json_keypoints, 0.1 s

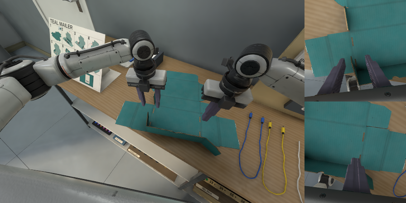R 440 -145 117, 1 9 -100, -5 -99 -10, 0. L 471 77 114, 3 -8 -100, -4 -100 8, 50. Base. Head 10 52. Camera 144 13 553, 61 11 -79, 17 -98 0
{"right": {"points": [438.8, -156.7, 236.2, 440.6, -135.4, 117.7, 439.7, -155.3, 115.8]}, "left": {"points": [467.6, 86.7, 233.2, 469.7, 41.6, 116.6, 472.7, 111.6, 110.8]}, "base": [0.0, 0.0, 0.000], "head": [0.174, 0.908]}

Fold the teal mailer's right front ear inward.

{"right": {"points": [404.0, -183.9, 237.6, 404.9, -157.4, 120.1, 403.9, -177.4, 117.3]}, "left": {"points": [470.3, 58.1, 231.5, 473.7, 17.4, 113.3, 476.7, 87.6, 110.1]}, "head": [0.172, 0.906]}
